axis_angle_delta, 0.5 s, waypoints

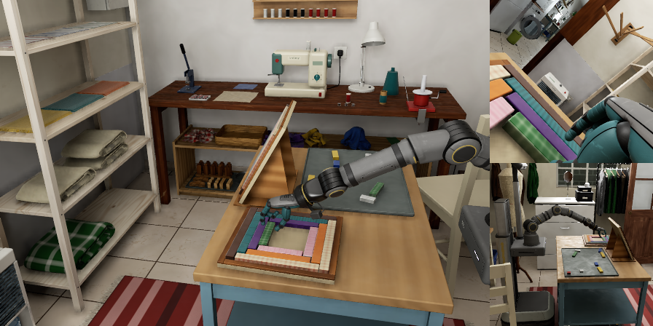R 709 142 50, 32 -2 -95, 94 -5 33, 16, tips 13 20 104, 13 60 106, 5 37 60. Base. Camera 539 1178 702, 21 -89 -40, -98 -21 -3

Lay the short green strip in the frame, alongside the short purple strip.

position: -13.1 -14.6 2.0; rotation: -0.59 0.57 -0.58 15.7; gripper: 1.7; thumb: 0.0 -0.1 0.0; index: 0.0 0.0 0.0; middle: 0.0 0.0 0.2
base: 0.0 0.0 0.0
